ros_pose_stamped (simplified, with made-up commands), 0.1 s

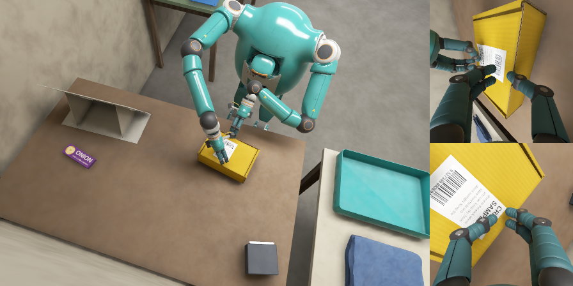R 592 27 104, 10 40 -91, 67 65 36, 13, tips 0 -16 144, 12 15 147, -12 14 146. L 454 17 112, 75 -1 -66, -66 -1 -75, 17, tips 0 18 145, 12 -17 146, -12 -17 147. Base. Camera 1060 170 1146, -44 -18 -88, -46 88 5
right_pose: {position: {x: 0.5924, y: 0.0275, z: 0.1040}, orientation: {x: -0.363, y: -0.908, z: -0.207, w: 0.028}}
right_gripper: {position: 0.0130}
right_thumb: {thumb_x: 0.0000, thumb_y: -0.0156, thumb_z: 0.1445}
right_index: {index_x: 0.0115, index_y: 0.0147, index_z: 0.1466}
right_middle: {middle_x: -0.0115, middle_y: 0.0143, middle_z: 0.1463}
left_pose: {position: {x: 0.4543, y: 0.0166, z: 0.1124}, orientation: {x: -0.645, y: 0.644, z: -0.295, w: 0.287}}
left_gripper: {position: 0.0173}
left_thumb: {thumb_x: 0.0000, thumb_y: 0.0178, thumb_z: 0.1454}
left_index: {index_x: 0.0115, index_y: -0.0166, index_z: 0.1463}
left_middle: {middle_x: -0.0115, middle_y: -0.0166, middle_z: 0.1465}
base: {forward: 0.0000, left: 0.0000, turn_left: 0.000}

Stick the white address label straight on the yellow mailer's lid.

right_pose: {position: {x: 0.5930, y: 0.0252, z: 0.0897}, orientation: {x: -0.362, y: -0.909, z: -0.205, w: 0.029}}
right_gripper: {position: 0.0277}
right_thumb: {thumb_x: 0.0000, thumb_y: -0.0296, thumb_z: 0.1495}
right_index: {index_x: 0.0115, index_y: 0.0150, index_z: 0.1467}
right_middle: {middle_x: -0.0115, middle_y: 0.0146, middle_z: 0.1464}
left_pose: {position: {x: 0.4573, y: 0.0167, z: 0.1114}, orientation: {x: -0.645, y: 0.644, z: -0.294, w: 0.286}}
left_gripper: {position: 0.0175}
left_index: {index_x: 0.0115, index_y: -0.0162, index_z: 0.1463}
left_middle: {middle_x: -0.0115, middle_y: -0.0160, middle_z: 0.1466}
